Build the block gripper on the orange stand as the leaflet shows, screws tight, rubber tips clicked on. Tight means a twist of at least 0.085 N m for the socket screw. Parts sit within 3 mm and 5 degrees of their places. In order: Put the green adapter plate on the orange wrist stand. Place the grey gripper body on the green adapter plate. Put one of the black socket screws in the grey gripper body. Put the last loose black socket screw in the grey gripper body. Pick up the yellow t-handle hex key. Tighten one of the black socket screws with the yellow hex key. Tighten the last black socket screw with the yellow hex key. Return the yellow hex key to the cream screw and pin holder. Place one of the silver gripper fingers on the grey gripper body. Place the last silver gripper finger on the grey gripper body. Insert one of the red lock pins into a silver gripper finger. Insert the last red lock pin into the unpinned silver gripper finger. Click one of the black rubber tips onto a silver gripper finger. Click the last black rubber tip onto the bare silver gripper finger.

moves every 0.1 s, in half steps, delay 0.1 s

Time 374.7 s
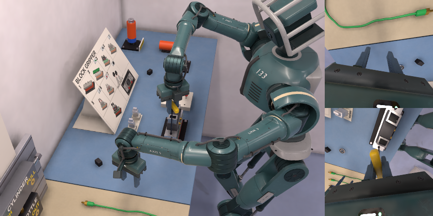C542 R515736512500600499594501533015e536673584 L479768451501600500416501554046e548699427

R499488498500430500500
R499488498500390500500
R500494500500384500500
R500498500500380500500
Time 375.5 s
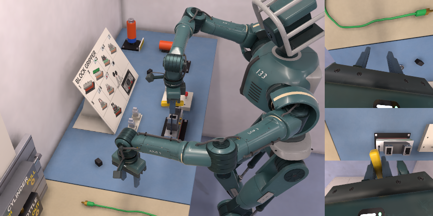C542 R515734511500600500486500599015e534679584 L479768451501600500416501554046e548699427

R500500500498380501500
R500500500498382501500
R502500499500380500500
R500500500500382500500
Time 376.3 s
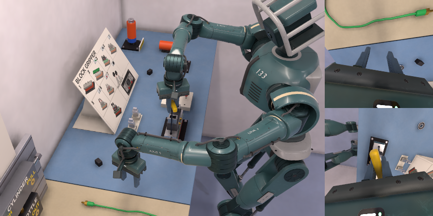C542 R515734511500600500407500464015e532687584 L479768451501600500416501554046e548699427

R501500502500382500500e499502498
R501502502500382500500
R500500500500382500500
R500500500500380500500
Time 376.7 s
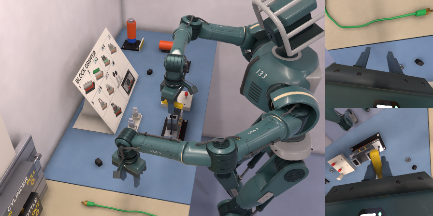C542 R515734512500600500480500402015e531689585 L479768451501600500416501554046e548699427

R500500500500380500500
R500508500501382502500
R500514500501390502500
R500510500500430500500
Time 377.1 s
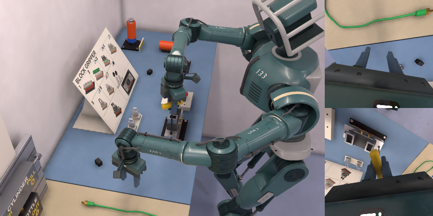C542 R515735512499600500554500416015e531691585 L479768451501600500416501554046e548699427

hold
R500504500
R500504500500500500500
hold
R500504500500508500500
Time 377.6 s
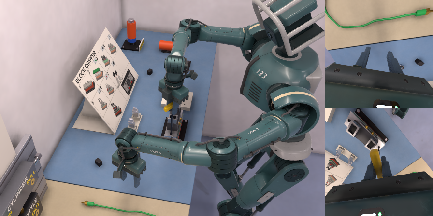C542 R515736512499600499570500429015e531692585 L479768451501600500416501554046e548699427

R500504500500550500500
R500504500500596500500
R500504500500616500500
R500504500500622500500
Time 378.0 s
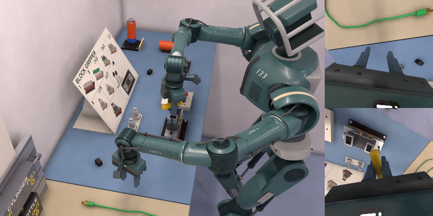C542 R515736512499600500520500402015e531691585 L479768451501600500416501554046e548699427

R500504500499622498500
R500504500499620498500
R500504500500620500500
R499504498500622500500e502486496
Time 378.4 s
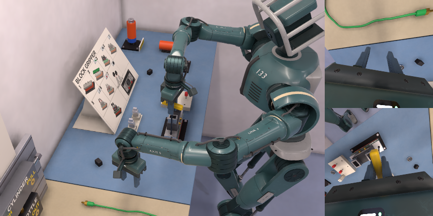C542 R515736512499600500445499416015e531690585 L479768451501600500416501554046e548699427

R499504498500622500500
R500504500500622500500
R500504500500620500500
R500504500500622500500
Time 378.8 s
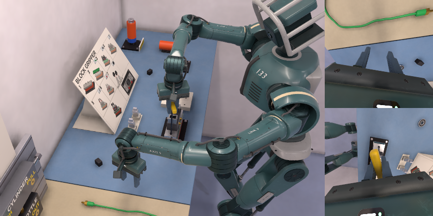C542 R515736512500600500400500490015e532687584 L479768451501600500416501554046e548699427

R499504498500624500500
R499504498500622500500
R500504500498620501500e504482502
R500504500498620501500
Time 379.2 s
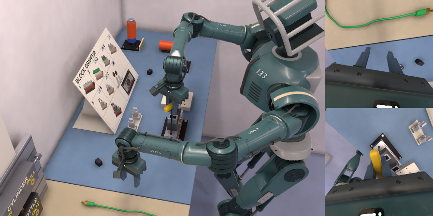C542 R515736512500600500439500579015e533683584 L479768451501600500416501554046e548699427

R500504500500622500500
R499504498500622500500
R499504498500620500500
R500504500500620500500
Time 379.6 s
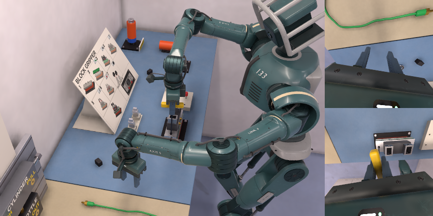C542 R515736511500600500513500599015e533681585 L479768451501600500416501554046e548699427

R500504500500622500500
R500504500500622500500
R500504500500622500500e511472495
R500502500500604500500
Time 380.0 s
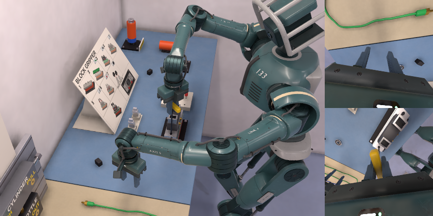C542 R515736512500600499585501552015e535677584 L479768451501600500416501554046e548699427

R500494500500522500500
R499488498500434500500
R499488498500390500500
R500494500500382500500
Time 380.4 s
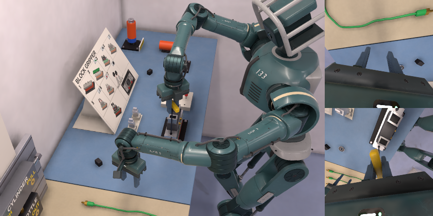C542 R515735511500600499583501556015e536675584 L479768451501600500416501554046e548699427

R500500500500382500500
R500500500500382500500
R500500500500382500500
R500500500500380500500
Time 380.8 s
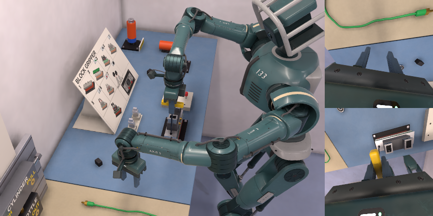C542 R515734511500600499509500600015e534679584 L479768451501600500416501554046e548699427

R500500500500382500500
R500500500500380500500
R500500500500380500500
R500502500500382500500
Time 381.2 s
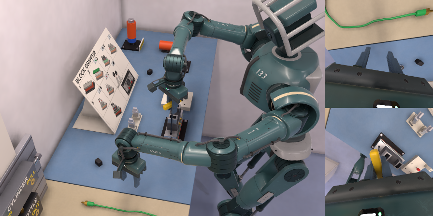C542 R515734511500600500427500569015e533683584 L479768451501600500416501554046e548699427

R502502499500382500500
R502500499500380500500
R500500500500382500500
R500500500500382500500
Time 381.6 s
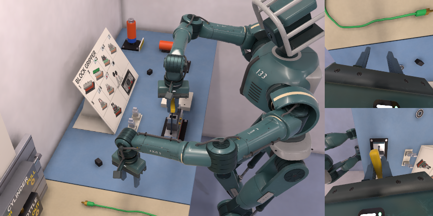C542 R515734511500600500401500487015e532686584 L479768451501600500416501554046e548699427

R501500502500382500500
R501500502500382500500
R500500500500382500500
R500500500500382500500
